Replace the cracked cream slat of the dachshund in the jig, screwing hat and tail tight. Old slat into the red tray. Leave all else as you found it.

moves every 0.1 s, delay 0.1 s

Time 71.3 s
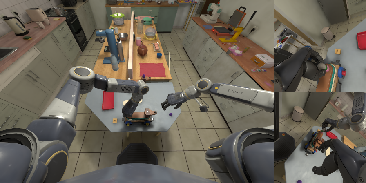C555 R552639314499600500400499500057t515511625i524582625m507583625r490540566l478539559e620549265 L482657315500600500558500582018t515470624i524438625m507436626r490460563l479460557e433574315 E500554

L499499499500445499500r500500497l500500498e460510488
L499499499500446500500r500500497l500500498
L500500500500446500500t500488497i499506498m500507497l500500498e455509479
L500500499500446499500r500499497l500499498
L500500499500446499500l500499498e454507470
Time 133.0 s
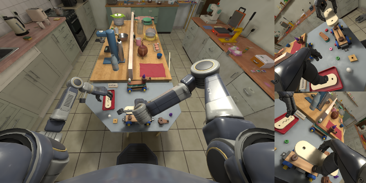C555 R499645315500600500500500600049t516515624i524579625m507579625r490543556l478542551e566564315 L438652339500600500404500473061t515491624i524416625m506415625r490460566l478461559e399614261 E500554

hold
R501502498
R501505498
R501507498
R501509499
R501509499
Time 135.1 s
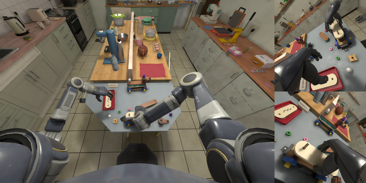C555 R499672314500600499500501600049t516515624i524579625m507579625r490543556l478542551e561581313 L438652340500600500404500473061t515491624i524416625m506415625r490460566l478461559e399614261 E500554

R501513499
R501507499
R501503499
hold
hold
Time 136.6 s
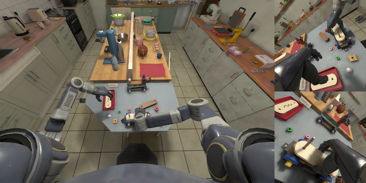C555 R499678314500600499500501600049t516515624i524579625m507579625r490543556l478542551e576609290 L438652340500600500404500473061t515491624i524416625m506415625r490460566l478461559e399614262 E500554

Re505525467
Re502523466
Re499521465
Re497520465
Re494519465
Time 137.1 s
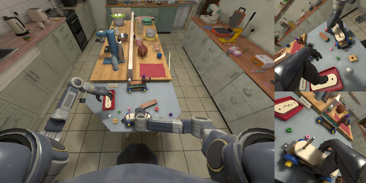C555 R500678315500600499500501600049t516515624i524579625m507579625r490543556l478542551e577621272 L438652340500600500404500473061t515491624i524416625m506415625r490460566l478461559e399614262 E500554

Re492517465
Re489515465
Re487512466
Re486510469
Re486508472
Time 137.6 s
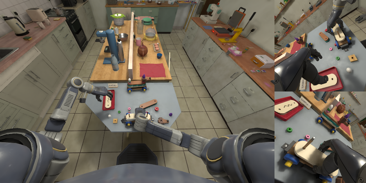C555 R500678315500600499500501600049t516515624i524579625m507579625r490543556l478542551e571629253 L438652340500600500404500473061t515491624i524416625m506415625r490460566l478461559e399614262 E500554

Rt502517497i499491499m500492498e489506480 Lt500506500i500494500m500494500
Rt500502500i500499500m500499500
Rt500499500i500501500m500501500 L502498499500499500500
Rt500498500i500503500m500503500 L506495500500496500500
R501497499t500497500i500504500m500504500 L513495501500491500500
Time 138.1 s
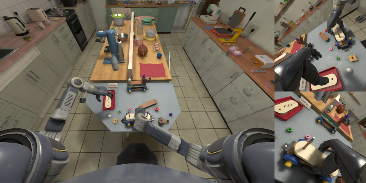C555 R500677315500600500500500600053t516512624i524580625m507580625r490543556l478542551e568630248 L438651340500600500404500472072t515497625i524410625m506410625r490460566l478461559e400614262 E500554

R501492499t500493500i500507500m500507500r500499502l500499501 L523498501500487500500
R500484498500499500500t500495500i500504500m500504500l500498504 L531502502500484500500
R501475498500496500500t499498500r500498506l501497504 L535504503501483500500
R501465499500493500500r500499504l501499505 L537505504501482500500
R501455500500489500500e496501497 L538507504500482500500
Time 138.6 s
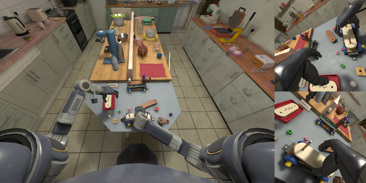C555 R500669315501600500496500600064t515507624i524586625m507586625r490541560l478539554e568630249 L453652342500600500415500447073t515497625i524410625m506410625r490460566l478461559e408620259 E500554

R504450500500486500500t500501500r500500502l500500502e493501496 L539508504500483500500
R509450501500484500500r500500502l500500502e493502497 L539508503500483500500
R518455504500483500500i499500500r500500502e500500502 L539508503500482500500
R529464507500482500500r500500502l500500502e517496508 L539509504501482500500
R539475511500482500500r500500502e531491508 L539509505501482500500
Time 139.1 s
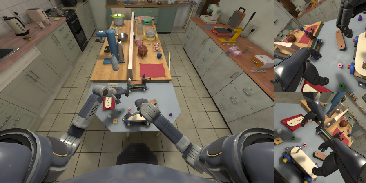C555 R505643316500600500468500595063t515508624i524586625m507586625r490541564l478539558e569630249 L474657344500600500437500422073t515497625i524410625m506410625r490460566l478461559e419625261 E500554

R547486513500483500500e538488501 L539509505500482500500
R550494513500484500500r500499501l501500501e539486495 L539509504500482500500
R551498513500485501500e537484492 L538509504500482500500
R550500513500485500500 L537509503501482500500
R550501513500485500500 L537509503501482500500
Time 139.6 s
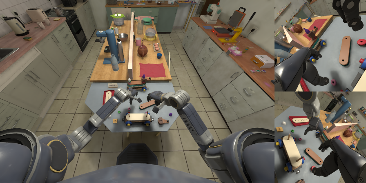C555 R531638324500600500441500581063t515508624i523586625m507586625r490540566l479539560e588621247 L494662347500600499467499406073t515497625i524410625m506410625r490460566l478461559e429625271 E500554

R550500514500485500500 L536510504500482500500
R550500514500486500500 L535511504500482499500
R550500514500485500500 L533513503501482499500
R550501513500485500500 L530515502501482500500
R547505513500484500500 L527516502500483500500
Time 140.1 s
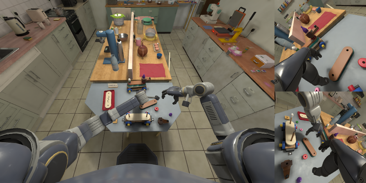C555 R559639331500600500421500561063t515508624i523586625m507586625r490540566l479539560e601611248 L513669349500600500500500400073t515497625i524410625m506410625r490460566l478461559e446620284 E500554

R543514512500483500500 L524519502500483499500
R536525510500482500500 L520522501500482499500
R525536507500482500500e503493517 L514525500500483500500
R515545504501482500500e499497517 L508523500500486500500
R506550500501484499500e493502517 L503517500501490499500
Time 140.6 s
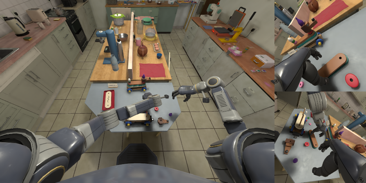C555 R579652337499600499405499532063t515508624i523586625m507586625r490540566l479539560e604606257 L525681350499600499532500405073t515497625i524410625m506410625r490460566l478461559e466613288 E500554

R500549499500486499500e490504517 L500510499501494499500
R498543498500488499500e490504518 L498504499500498500500
R499534498501490499500e492502516
R499522499501493500500
R499512499
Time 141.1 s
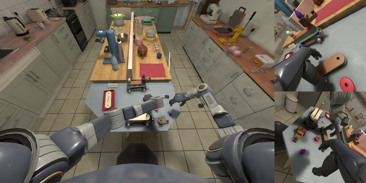C555 R580675337500600500400500509063t515508624i523586625m507586625r490540566l479539560e600608265 L525686350500600500539500408073t515497625i524410625m506410625r490460566l478461559e469612288 E500554

R499504499500499500500
hold
hold
hold
hold
hold
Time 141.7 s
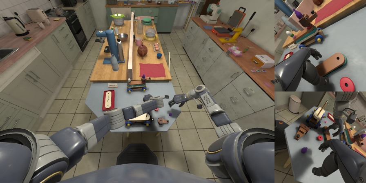C555 R580677337499600500400499507063t515508624i523586625m507586625r490540566l479539560e599608266 L525686350500600500539500408073t515497625i524410625m506410625r490460566l478461559e469612288 E500554

L497499499
R498499499
hold
hold
hold
L499503498t500495500i500505500m500505500
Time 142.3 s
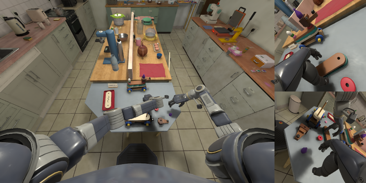C555 R580677337499600500400499507063t515508624i523586625m507586625r490540566l479539560e599608266 L525685350500600500539500408073t515497625i524410625m506410625r490460566l478461559e468612288 E500554

L499508498
L498513499
L498516499t500494500i500503500m500503500
L499514499t500499500i500501500m500501500
L499509499i500499500
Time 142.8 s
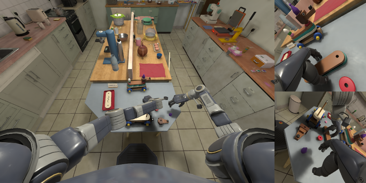C555 R580677337499600500400499507063t515508624i523586625m507586625r490540566l479539560e599608266 L525692350500600500539500408061t515491625i524415625m506415625r490460566l478461559e472611287 E500554

Li500499500m500499500
L499500499
hold
hold
Lt500496500i500504500m500504500
L499499499500499500500t500495500i500505500m500505500
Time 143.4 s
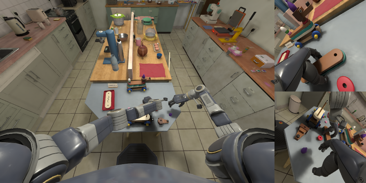C555 R580677337499600500400499507063t515508624i523586625m507586625r490540566l479539560e599608266 L525694350500600500539500408061t515491625i524415625m506415625r490460566l478461559e473611287 E500554

Li500505500m500505500
Lt500496500i500505500m500505500
L498499498501501500500t500496500i500505500m500505500
Lt500496500i500505500m500505500
Lt499501500i500501500m500502500
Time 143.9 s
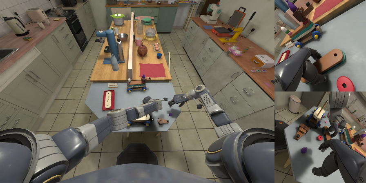C555 R580677337499600500400499507063t515508624i523586625m507586625r490540566l479539560e599608266 L525694350500600500539501408048t516486625i524423625m506423625r490460566l478461559e473611287 E500554

Lt500490499i499504500m500504499r500500499l501500499
Lt501479496i499509498m500509497r500500497l501500497
Lt502470493i499514497m500513496
L499499499r500500497
Lt502471493i499516497m500515496r500500497l501499498
Ll501499498
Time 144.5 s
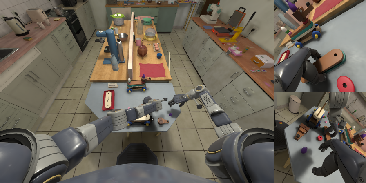C555 R580677337499600500400499507063t515508624i523586625m507586625r490540566l479539560e599608266 L525694350500600500539501408045t515483624i524424625m507424625r490460562l479460556e473611287 E500554

L499498499m499515496r500500497l500500498
L499494499i498515497r500499497l500500498
L499489499
L499482499r500499497l500499498
L499477499
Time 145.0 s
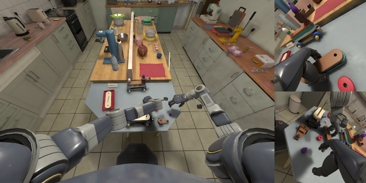C555 R580677337499600500400499507063t515508624i523586625m507586625r490540566l479539560e599608266 L525690350500600501539501408045t515484624i524424625m506424625r490459558l478459553e470612287 E500554

L498480499e492499506
L498487499r500499499l500499499
L499492499
hold
Lm500514496r500498499
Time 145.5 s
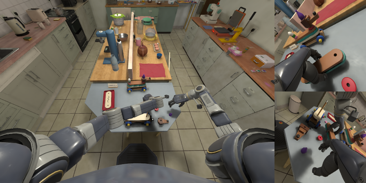C555 R580677337499600500400499507063t515508624i523586625m507586625r490540566l479539560e599608266 L524684350500600501539501408045t515484624i524424625m506424625r490458556l478458551e467612289 E500554

hold
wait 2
Rt500503500i500498500m499498500 L499493499
R498498498t500511499i500494500m499495499r500501499l500500498 L499485499500502500500
R496495498t500504500i500497500m500498500r500501500l500500499 L498474498500504500500
R491493498t500498500i501500500r500500501l500499500 L497464496500505500500
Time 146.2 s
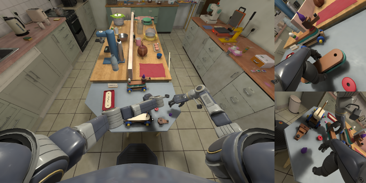C555 R579677337499600500400499508054t515514624i523582625m506583625r490540565l479539559e599608265 L524680350500600500537500407045t515484624i524424625m506424625r490457556l478458551e464613289 E500554

R480494499500500501500i500502500l500500501 L495455493500507500500
R468497499501500502500m500501500 L491450488500508500500
R458501499501500503500i500501500 L486451481500509500500e475506499
R452505498500500503500 L482456474499510500500e474508496
R450509498500500503500 L477465467499509500500e474512488
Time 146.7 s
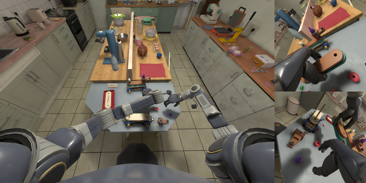C555 R564676337496600500400496507059t515510624i524584625m507584625r490540566l479539560e595613264 L520655343500600501523501403045t515484624i524424625m506424625r490457556l478458551e451617288 E500554

R453512498501500503500 L473473462500509500500e474515480
R461516498 L471481458500508500500e474517473
R470518498500500502500 L471487456499508500500e476518466
R483516499500500502500 L473493460499508501500e480517461
R493511499 L477498466500507501500e484515458
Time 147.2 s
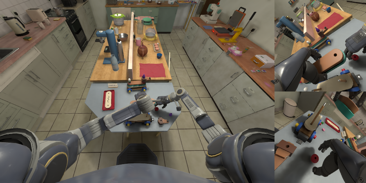C555 R543685337492600500401492507060t515509624i524584625m507584625r490540566l479539560e588617267 L506643323501600500507500400045t515484624i524424625m506424625r490457556l478458551e438626272 E500554

R498506499501500501500 L485503477500505500500e490511465
L493506488500503500500t503470492
L497505495
L499502498499501500500
hold
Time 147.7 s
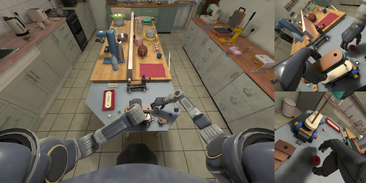C555 R542687338491600501401490507060t515509624i524584625m507584625r490540566l479539560e587617267 L500645315500600500500500400044t516483624i524424625m506424625r490457556l478458551e435630260 E500554

hold
R500503499t500505500i500496500m500496500 L499502499
R500507499i500498500m500498500r500500499 L499505499501501500500
R499509499t501514499i499493500m500494499r500500497l500500498 L499508498
R499508499t500502500i500498500m500498500r499500500l501500500 L499509498
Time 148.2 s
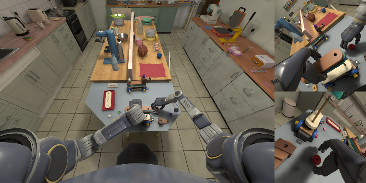C555 R543689338491600501401491507053t515514624i524582625m506582625r490540566l479539560e586618268 L500647315500600500499500400044t516483624i524424625m506424625r490457556l478458551e435630257 E500554

R500505499t501512498i500493499m500493499r500500499l500500499 L499509499
Rt499495500i501500500m500500501r500500501l500500501 L499509499
Ri500501500r500500501 L499509499
R499499499 L500508499
Rm500501500 L500509498
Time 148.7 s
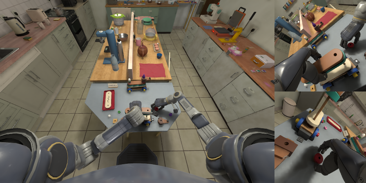C555 R543691338491600501401491507047t515516624i524578625m507579626r490540566l478539559e586618268 L500653315500600500499500400044t516483624i524424625m506424625r490457556l478458551e437632250 E500554

L499509499
L499509499
L499509499
L499509499
L499509498
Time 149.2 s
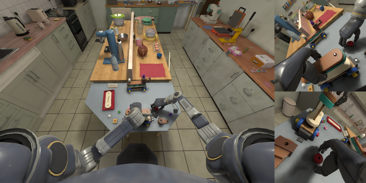C555 R542691338491600501401491507050t515514624i524579625m507579625r490540566l478539560e586618268 L500658315500600500499500400044t516483624i524424625m506424625r490457556l478458551e440632242 E500554

L499509498
L499510499
L499515500
L499520499e513498480
L499521498e512498481
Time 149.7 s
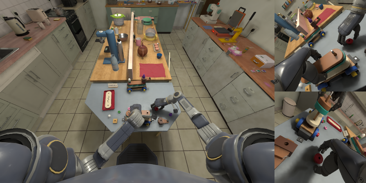C555 R542691338491600501401491507050t515514624i524579625m507579625r490540566l478539560e586618268 L500665315500600500499500400044t516483624i524424625m506424625r490457556l478458551e445632233 E500554

L499519498e508498488
L499514499e504499494
L499508499e502499498
L499503499
hold
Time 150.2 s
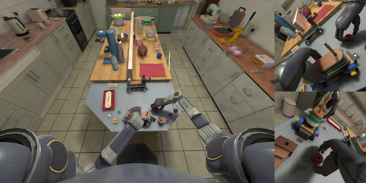C555 R542691338491600501401491507050t515514624i524579625m507579625r490540566l478539560e586618268 L500674315500600500499500400044t516483624i524424625m506424625r490457556l478458551e447631229 E500554

hold
Rt500505500i500496500m500496500 L499500499t501478495i499511498m499511497
Ri500495500m500495500 Lt500492499i500504499m500504499
Rt500505500m500495500 Lt500501500i500499500m500499500
Rt500504500i500496500m500495500 L499499499t500502500i500498500m500498500
Rt500503500i500496500m500495500 L499494499t500503500i500497500m500497500
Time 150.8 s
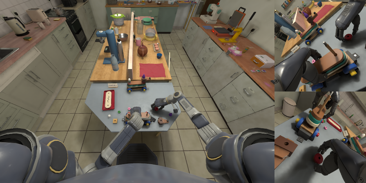C555 R542691338491600501401491507040t515519624i524574625m506574625r490540566l478539560e586618268 L500674315500600500499500400048t516485624i524423625m506423625r490457556l478458551e447631229 E500554

Rt500503500i500496500m500495500 L499488499t500503500i500496500m500496500
Rt500503500i500496500m500495500 L499480499500502500500t500504500r500502504l501502502
Rt500499500i500496500m500499500 L499475499500504500500t499502500r500501503l500501503
Ri500496500 L496474502500510500500t499500500r500502507l500502505
Ri500496500 L494476505500516500500r500501504l500501503
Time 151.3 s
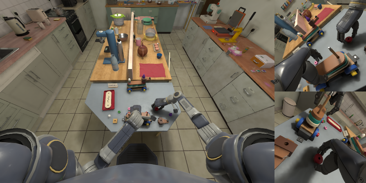C555 R542691338491600501401491507033t515520624i524568625m506569626r490540566l478539560e586618268 L500664315500600500494500400056t515490624i524419625m506419625r490458559l478459554e446631232 E500554

R499494499t500502500i500501500m500498499 L491480509500518500500
R499487499t501507499i500499500m500496499r500500499l501500499 L487484513500518500500t500499500r500500502l501500502
R500476499r500500497l501500497e510495498 L484489517500519500500
R500466499 L482493520500519500500r500500502
R499456499t500506499i499497499r500500497 L481497521500518500500r500500502l500500502
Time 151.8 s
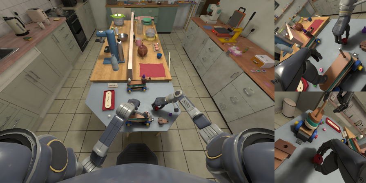C555 R543684338491600501401491507032t515521624i524568626m507569625r490540564l479539558e589616266 L494656323500600500460500408055t515488624i524419625m506419625r490459564l479460558e442632239 E500554

R498450498t500508499m500496499r500500497l500500498 L480500522500518500500
R497447497i499496499l500500498e514490500 L481504520500518500500r500501501
R495448495t500509498m500495498r500500497l501501498e514488502 L484507517500518499500
R490450491t500510498i500495499m499494498r500500497l501501498e511490502 L487512514501519499500e481496520
R486452486t501511498l500501498e508492501 L489516511501519500500
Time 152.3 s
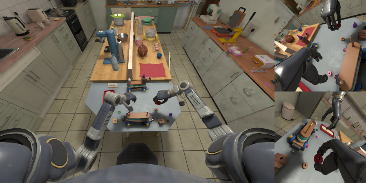C555 R541656336491600501401491507031t515522624i523567625m507568625r490540560l479540555e596612265 L484658334500600500432500427055t515488624i524419625m506419625r490460566l479461559e433631251 E500554

R478460479r500501498l500500498e504497499 L491520509500518500500
R471471473r500501498l500501498e500502496 L493522507500518500500
R465486467e495508492 L494524505500518500500
R463497465 L496525504500519500500
R467506469t500511498r500501499l500501499 L497528503501519500500
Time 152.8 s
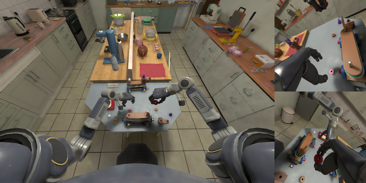C555 R526641323491600501401491507031t515522624i524567625m506568625r490541557l479541552e595614261 L480670339500600500411499455055t515488624i524419625m506419625r490460566l479461559e425627261 E500554

R474512476 L497529501501518499500
R484513485 L499530500500518499500
R493511493r499502499 L499529500500517500500
R499507498 L500523500501513500500
R500502498 L500515499501509500500
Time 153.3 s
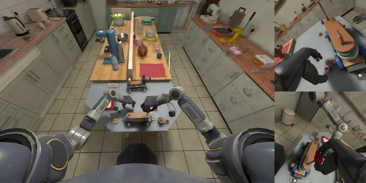C555 R517647314491600501401491507031t515522624i524567625m506568625r490542556l478542551e591618256 L480686340500600500401500487055t515488624i524419625m506419625r490460566l479461559e424624271 E500554

hold
L500501499500501500500
hold
hold
hold
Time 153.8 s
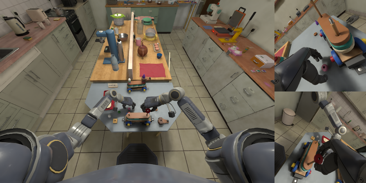C555 R516647314491600501401491507031t515522624i524567625m506568625r490543556l478542551e591618256 L480689340500600500400500493055t515488624i524419625m506419625r490460566l479461559e424623272 E500554

hold
R501500499
hold
R500500499
R500500499
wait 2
R500503499 L501504498t500495500i500505500m500505500
R500506499 L501509498
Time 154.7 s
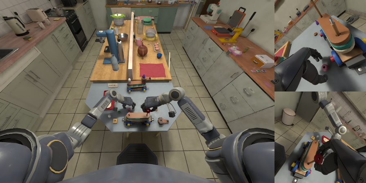C555 R517647314491600501401491507031t515522624i524567625m506568625r490543556l478542551e591619255 L480689340500600500400500493055t515488624i524419625m506419625r490460566l479461559e424623272 E500554

R499508499 L500511498t500495500i500505500m500505500
R499509499 L499510499t500496500i500504500m500504500
R500514499 L499506499t500499500i500501500m500501500
R500519498 Lt500495500i500502500m500502500r500500499l500500499
R500522498 Lt500498500r500500501l500501500
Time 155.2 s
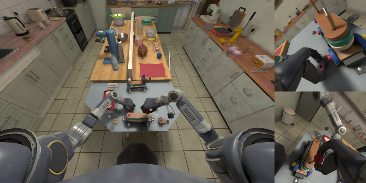C555 R517653314491600501401491507031t515522624i524567625m506568625r490543556l478542551e589620252 L480694340500600500400500493042t515482625i524425625m506425625r490460566l479461559e425624273 E500554

R500523499 Lt500497500i500502500m500502500r499500500
R500522499 Lt499500500i500501500m500501500r500500501
R500519499
R500513499 Lt500501500m500499500
R500508499
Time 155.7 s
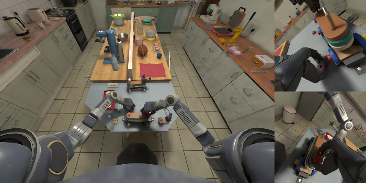C555 R517665314491600501401491507030t515522624i524567625m506568625r490543556l478542551e587622250 L480694340500600500400500493038t515480625i524427625m506427625r490460566l478461559e425624273 E500554

hold
R500501499
hold
hold
Rt499508499i499497499m500496499 Lt500495500i500504500m500504500
Rt500503500i500499500m500499500 Lm500505500
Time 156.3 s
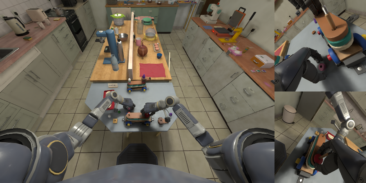C555 R517667314491600501401491507031t515522624i524567625m506568625r490543556l478542551e586622249 L480694340500600500400500493038t515480625i524428625m506427625r490460566l478461559e425624273 E500554

Rt500499500i500501500m500501500 Lt500495500i500504500m500505500
R500499499t500498500i500502500m500502500 Lt500495500i500504500m500505500
R500495499t500497500i500503500m500503500 Lt500495500i500504500m500505500
R500489499t500496500i500504500m500504500e505496505 Lt500495500i500504500m500505500
R499482499t500492500i500511500m500510500r500498504l501498503 Lt500495500i500504500m500505500
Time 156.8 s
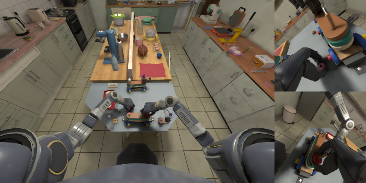C555 R517664314491600501401491507038t514519624i524570625m506572626r490543556l478542551e587622250 L480694340500600500400500493023t515472625i524434625m506435625r490460566l478461559e425624273 E500554

R500476499t500495500r500499504l500499503 Lt499500500i500505500m500501500
R500474499r500498507l501498505 Lt500498499i500501500m500501499
R500474498l500499503 L500499499t500492498i499502500m500503499r500500499
R500474499r500500504 L500494499t501486496i499503498m500506498r500500497l501499498
R502476501r500500502l500500502 L500486499t501488497m500505498l501499497
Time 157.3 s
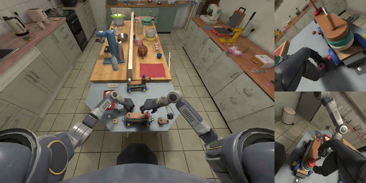C555 R517651314491600501401491507052t514513624i524580625m506580626r490541563l478540556e590619254 L480693340500600500400500493020t515470624i524435626m506436625r491460565l479461559e425624272 E500554

R511484510500500499500r500500502 L500475498500497500500i499505498m500506498r500500497
R522494521500500498500r500500502 L500465498500495500500r500500497l501500498
R530505528499500498500r500500502l500500502 L500455495500494500500l500500498e492501491
R534513531 L501449492500493500500t501489497i499506499m500507498r500500497l500500498
R532522529500500498500 L502449487500492500500t501487497i499507499l500500498
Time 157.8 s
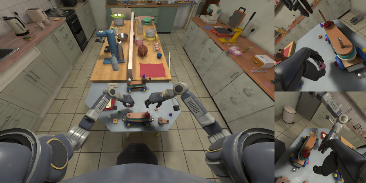C555 R529650326493600500401493507052t514513624i524580625m506580626r490541566l478540559e595614261 L480672338500600501401500484019t515470624i524436625m506436625r491460561l479460555e422625267 E500554

R528530525l501499501 L502452480499492500500t501486496i499507498m500508497r499500497l500499498
R522538520501500498500e498497510 L503459469499492500500l500499498
R517543515501500497500e496500509 L504467461500492500500r500499498l500499498
R511546509e491504507 L505479459500493500500l500499498
R506547504500500498500e488506506 L505490462499494500500
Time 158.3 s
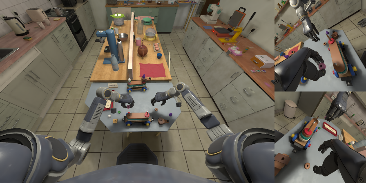C555 R541671337497600500400497507052t514513624i524580625m506580626r490541566l479539560e593614266 L482653321500600501405501469019t515470624i524436625m507436625r490459557l478459552e430630250 E500554

R503543502e488506506 L503500474499495500500r499499499l500499499
R501536501500500498500e490505505 L502506487500497501500
R500525500e493503504 L501506495
R499515499 Lr500498499
R499506499
